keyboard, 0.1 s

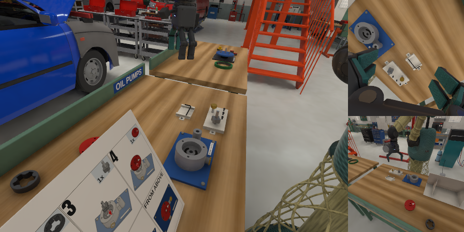R 34 173 662, 0 100 0, -30 0 96, 112. Base. Camera 477, 4 55 84, 100 -8 0

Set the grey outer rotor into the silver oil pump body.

> a10 f5 s8 x26
